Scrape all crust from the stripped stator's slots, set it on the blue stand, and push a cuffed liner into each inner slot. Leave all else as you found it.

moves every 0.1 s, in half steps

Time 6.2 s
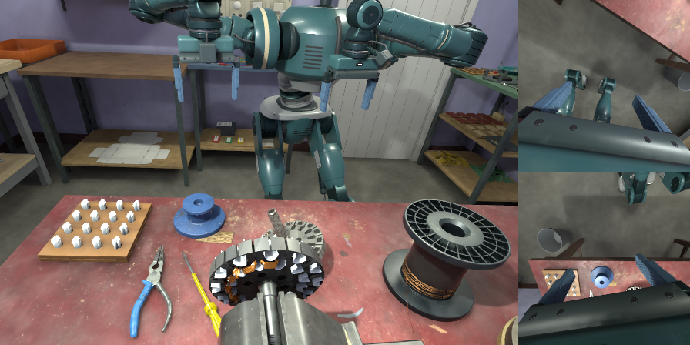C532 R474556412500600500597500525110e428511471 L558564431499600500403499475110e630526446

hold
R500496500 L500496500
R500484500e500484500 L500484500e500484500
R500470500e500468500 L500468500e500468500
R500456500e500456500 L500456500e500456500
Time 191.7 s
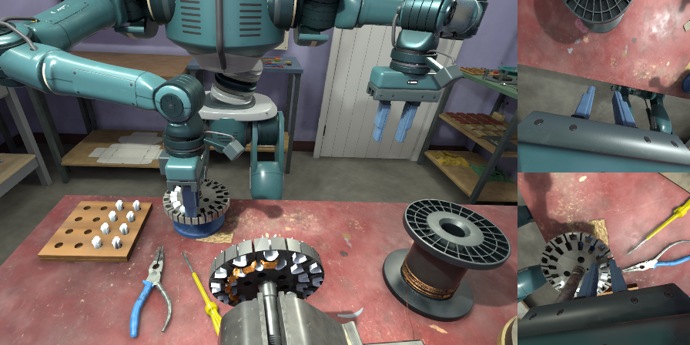C532 R473592358501600500502500400020e400528376 L565559377500600500400500500033e614509433

hold
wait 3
R483478489e487480499
R462460482
R426466500
R397490529
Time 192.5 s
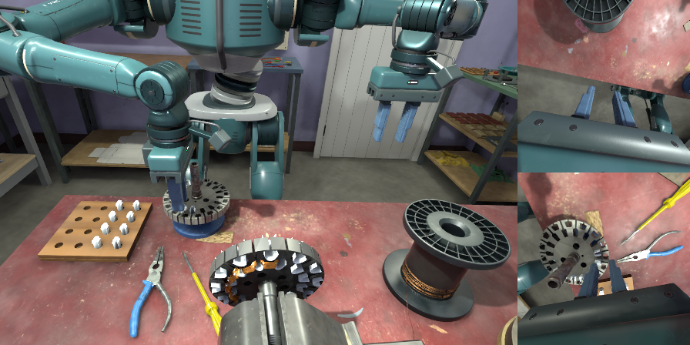C532 R465587357501600500502500400020e392523378 L565559377500600500400500500033e614509433

R384512548
R384528553500500503500
R390542553
R401546548
R426538537
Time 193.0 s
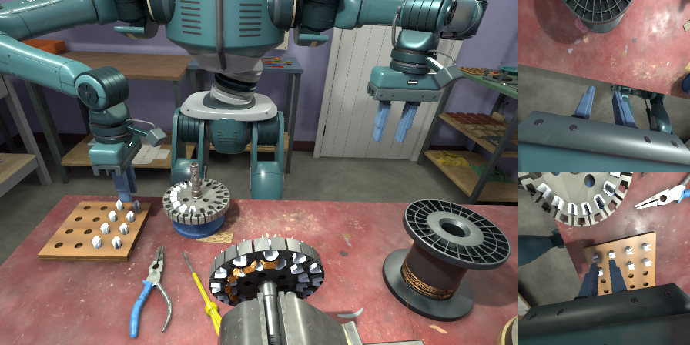C532 R436594370500600500502500400020e367523396 L565559377500600500400500500033e614509433

R453524524
R479512510
R493504501500502500500
hold
hold
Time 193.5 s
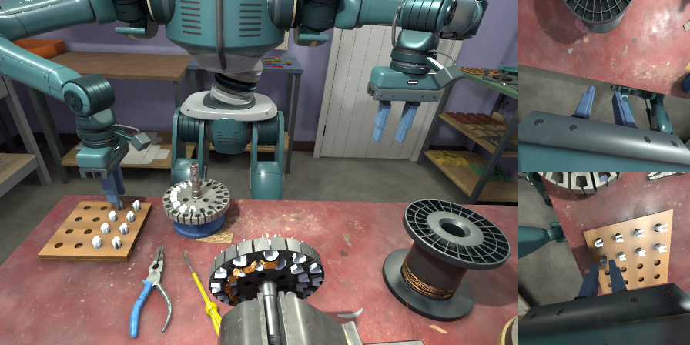C532 R430598373500600500501500400020e362523402 L565559377500600500400500500033e614509433

R503510500
R503520500
R503522500
R501516499
hold
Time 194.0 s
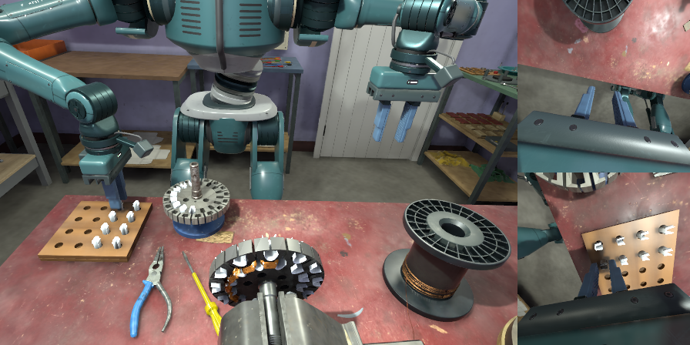C532 R430601373500600500501500400020e363525401 L565559377500600500400500500033e614509433

hold
hold
R500500500500500500492
hold
hold
R500500500500500500495
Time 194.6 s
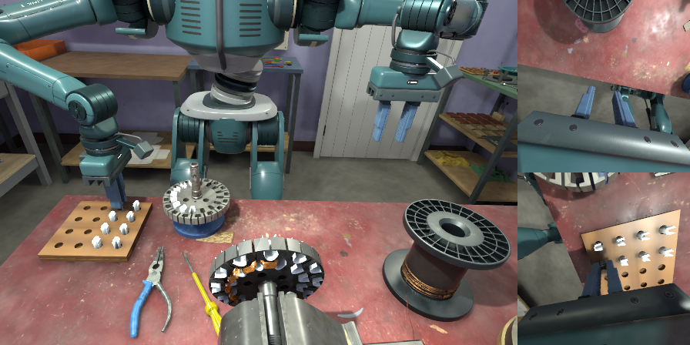C532 R430602373500600500501500400012e363525401 L565559377500600500400500500033e614509433

hold
hold
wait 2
R503474500
R513450496501496499500e501476490
R547436479504488496500e527476462
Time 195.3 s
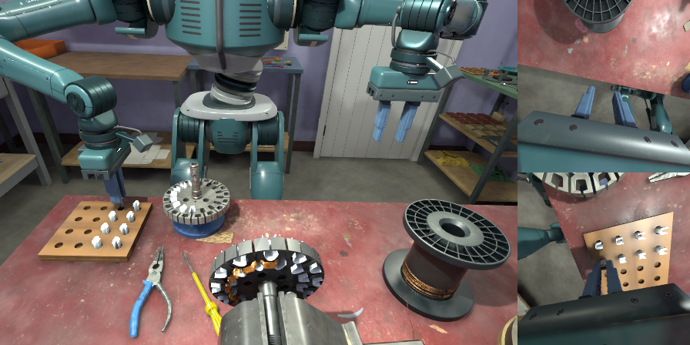C532 R431597373501600500502500400011e363523401 L565559377500600500400500500033e614509433

R582436463507478496500e555482434
R603442454508472494500
R609450451510472493500
R613468449510472493500
R616488452510472493500
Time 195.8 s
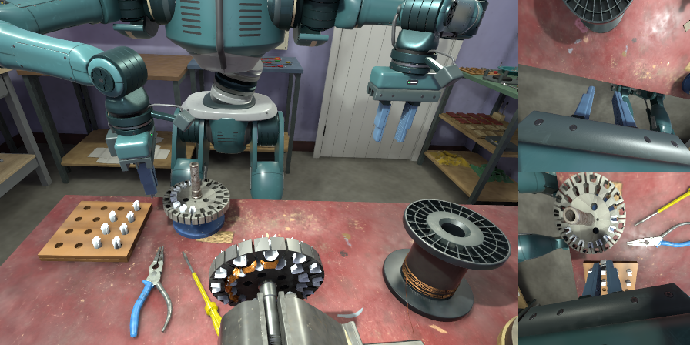C532 R456583361505599509525507403011e384520382 L565559377500600500400500500033e614509433

R615500473510474493500
R602506500508478494500
R564512510503486497500
R523514506501494499500
R501512501
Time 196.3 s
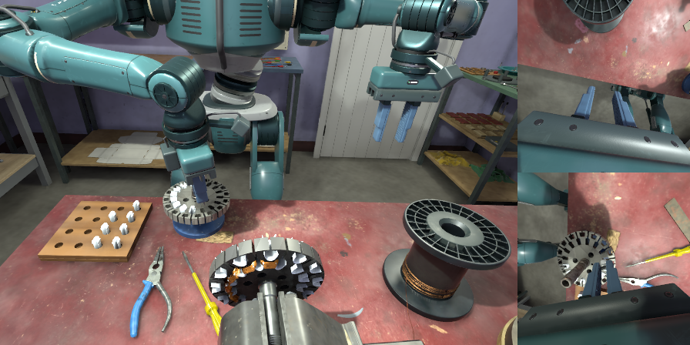C532 R477585359506599516541512410011e403523374 L565559377500600500400500500033e614509433

hold
hold
hold
R499508499500502500500
R499516499
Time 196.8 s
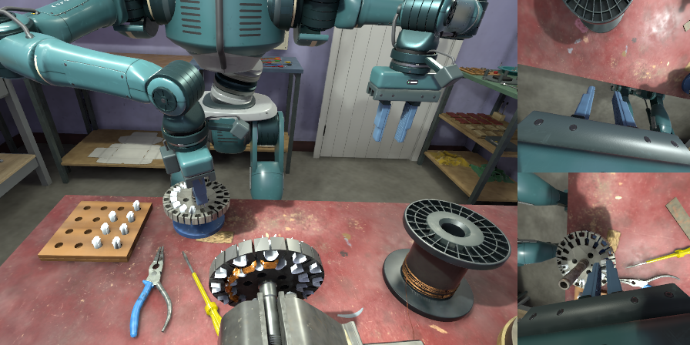C532 R477586359506598516541512409011e403524375 L565559377500600500400500500033e614509433

R497514497500502500500
R497506497
R499502496496500501500
R500504497492500506500
R501506501483500508500
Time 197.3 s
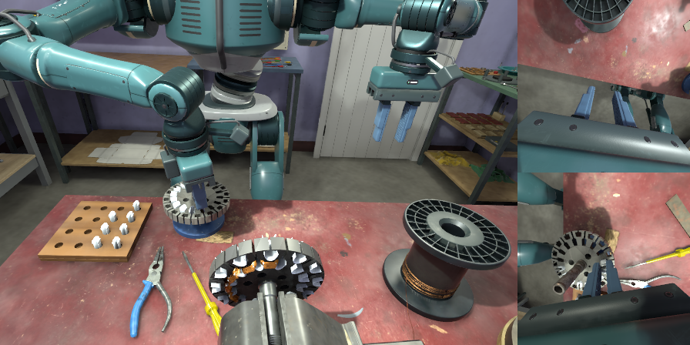C532 R477588358505599514540511409011e403524375 L565559377500600500400500500033e614509433

R501506504476500507500
R500504503482500504500
hold
hold
R500508500499500501500
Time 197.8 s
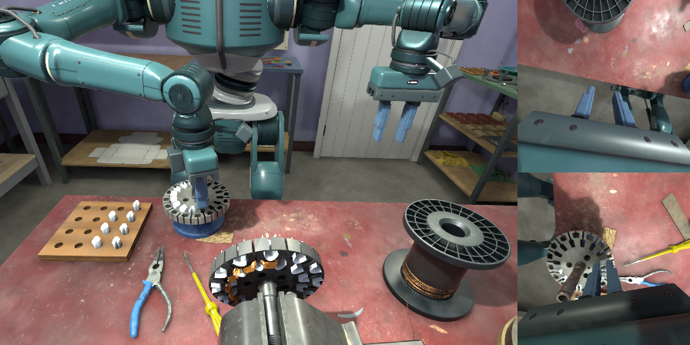C532 R477588359502600502539501408011e403523374 L565559377500600500400500500033e614509433

R500516503496500504500
R499520501
R500518500
hold
R500504500500500500510
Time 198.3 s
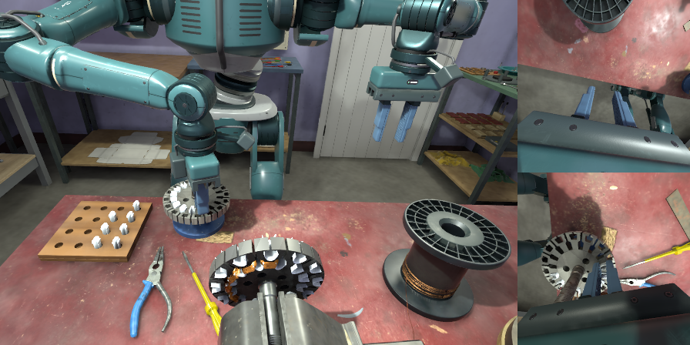C532 R477592359500600501539500408011e404525374 L565559377500600500400500500033e614509433

R500502500500500500509
hold
hold
hold
hold
R497478494500518500500
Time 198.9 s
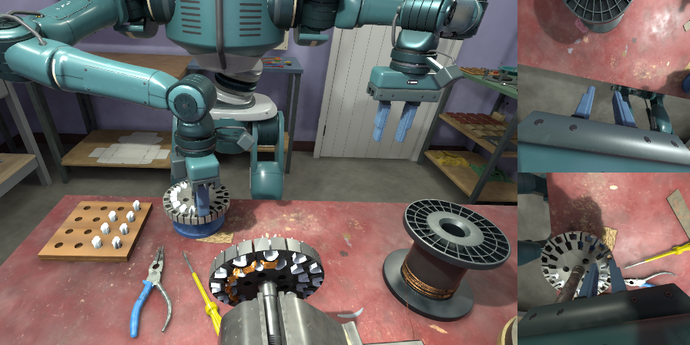C532 R477592359500600501538501408020e404525374 L565559377500600500400500500033e614509433

R492460486499540499500
R482466476499572499500
R475488474500596500500
R465500482500608500500
R456502493500612500500
